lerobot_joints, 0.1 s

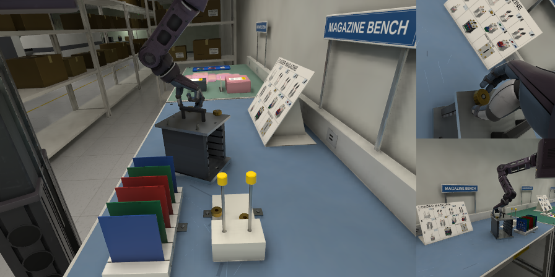R joints 80 2 -141 110 30 -78 147, 380 3 181, 0 -1 -100, 99 -16 0, 32, tips 12 17 104, 20 61 105, 5 62 105, -8 33 54, -18 32 49. Torso joints 928. Base. Camera 78 -677 415, 43 80 -43, 87 -49 -6
{"j1.pos": 80.5, "j2.pos": 2.0, "j3.pos": -141.4, "j4.pos": 110.1, "j5.pos": 30.1, "j6.pos": -77.5, "j7.pos": 147.4, "grip.pos": 40, "thumb_x.pos": 12.4, "thumb_y.pos": 16.8, "thumb_z.pos": 104.5, "index_x.pos": 19.6, "index_y.pos": 61.4, "index_z.pos": 104.9, "middle_x.pos": 4.8, "middle_y.pos": 62.0, "middle_z.pos": 105.4, "ring_x.pos": -8.0, "ring_y.pos": 33.2, "ring_z.pos": 54.2, "little_x.pos": -17.7, "little_y.pos": 32.4, "little_z.pos": 48.7, "t1.pos": 928.4, "forward.pos": 0.0, "left.pos": 0.0, "turn_left.pos": 0.0}

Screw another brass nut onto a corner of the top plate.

{"j1.pos": 81.1, "j2.pos": 12.5, "j3.pos": -142.7, "j4.pos": 113.2, "j5.pos": 8.7, "j6.pos": -60.8, "j7.pos": 123.9, "grip.pos": 40, "thumb_x.pos": 11.9, "thumb_y.pos": 16.1, "thumb_z.pos": 104.5, "index_x.pos": 19.6, "index_y.pos": 61.0, "index_z.pos": 104.8, "middle_x.pos": 4.7, "middle_y.pos": 62.1, "middle_z.pos": 105.3, "ring_x.pos": -8.0, "ring_y.pos": 33.1, "ring_z.pos": 55.0, "little_x.pos": -17.4, "little_y.pos": 32.4, "little_z.pos": 48.7, "t1.pos": 928.5, "forward.pos": 0.0, "left.pos": 0.1, "turn_left.pos": 0.0}
